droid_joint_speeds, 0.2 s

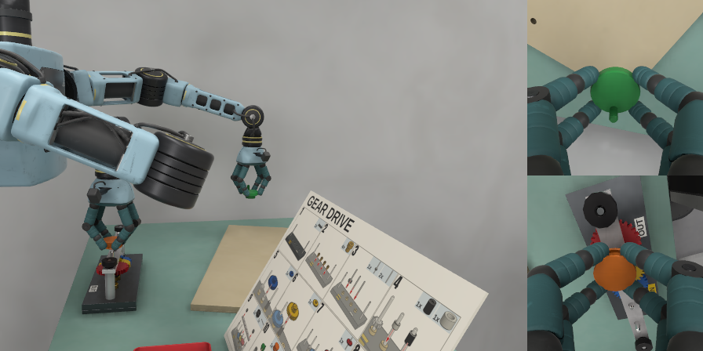R joints 68 14 -94 131 -112 97 133, 214 9 123, 0 0 -100, -96 29 0, 9, tips 19 -13 129, 19 12 129, -19 13 130, -19 -14 129. L joints 100 44 -118 62 -73 74 -149, 579 368 146, 0 0 -100, -95 -30 0, 28, tips 19 22 131, 19 -22 131, -19 -21 131, -19 21 131. Torso joints 732. Base. Camera 298 -909 424, 24 96 -17, 97 -24 3

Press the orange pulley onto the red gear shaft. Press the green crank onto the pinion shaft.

[-0.04, -0.03, -0.07, -0.06, -0.03, -0.01, 0.00, 1.00, 0.000, 0.000, 0.000, 0.000, 0.000, 0.000, 0.000, 0.000, 0.000, 0.000, 0.000, 0.000, 0.00, 0.00, 0.00, 0.00, 0.00, 0.00, 0.00, 0.89, 0.000, 0.000, 0.000, 0.000, 0.000, 0.000, 0.000, 0.000, 0.000, 0.000, 0.000, 0.000, 0.000, 0.000, 0.000, 0.00]
